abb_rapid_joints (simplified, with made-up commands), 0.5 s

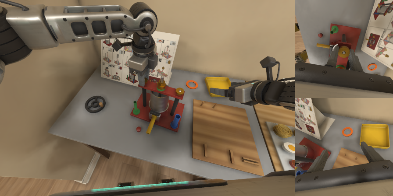R joints 65 98 -92 133 32 -29 54, 402 -331 176, 73 18 -66, 24 -97 0, 90. L joints 92 10 -94 85 -88 86 135, 443 -15 201, 0 0 -100, 87 -49 0, 28. Torso joints 465. Base. Head -4 54. Camera 113 -5 529, 59 -4 -81, -7 -100 0
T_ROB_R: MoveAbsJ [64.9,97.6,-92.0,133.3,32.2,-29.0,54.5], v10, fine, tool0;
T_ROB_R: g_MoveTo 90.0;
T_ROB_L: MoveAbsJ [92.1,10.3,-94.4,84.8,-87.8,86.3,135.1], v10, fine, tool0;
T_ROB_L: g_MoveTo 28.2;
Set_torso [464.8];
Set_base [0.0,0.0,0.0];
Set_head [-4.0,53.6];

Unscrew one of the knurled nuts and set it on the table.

T_ROB_R: MoveAbsJ [64.9,97.6,-92.0,133.2,32.3,-29.0,54.4], v10, fine, tool0;
T_ROB_L: MoveAbsJ [92.1,10.1,-94.6,84.3,-87.7,86.3,153.0], v10, fine, tool0;
T_ROB_L: g_MoveTo 0.3;
Set_base [-0.1,0.1,0.0];
